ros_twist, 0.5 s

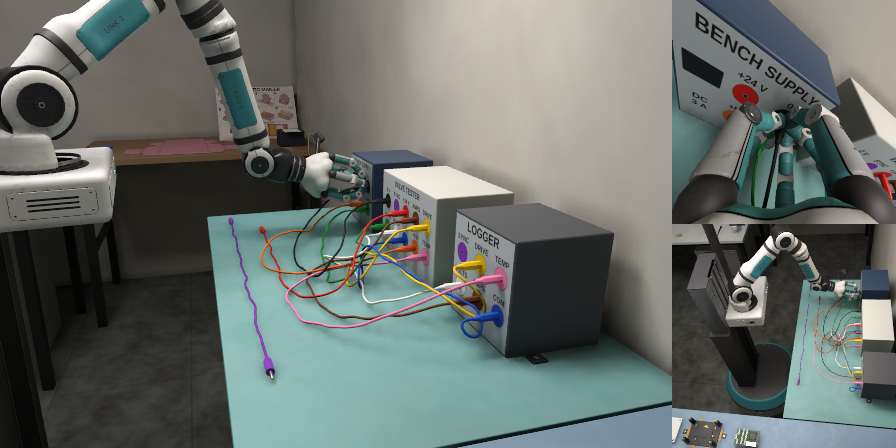R 704 136 114, 95 -9 -29, -19 -93 -31, 4, tips 0 -8 141, 8 -2 141, 4 7 142, -5 12 144, -10 -9 143. Base. Camera 217 -1003 393, 33 90 -29, 94 -35 -1

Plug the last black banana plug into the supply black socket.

twist: {linear: {x: -0.005, y: -0.001, z: 0.001}, angular: {x: 0.00, y: 0.00, z: 0.00}}
gripper: {position: 0.003}
thumb: {thumb_x: 0.000, thumb_y: -0.042, thumb_z: 0.032}
index: {index_x: 0.061, index_y: -0.016, index_z: 0.056}
middle: {middle_x: 0.037, middle_y: 0.056, middle_z: 0.061}
ring: {ring_x: -0.040, ring_y: 0.066, ring_z: 0.068}
little: {little_x: -0.067, little_y: -0.036, little_z: 0.065}
cmd_vel: {linear: {x: -0.001, y: 0.000}, angular: {z: 0.001}}
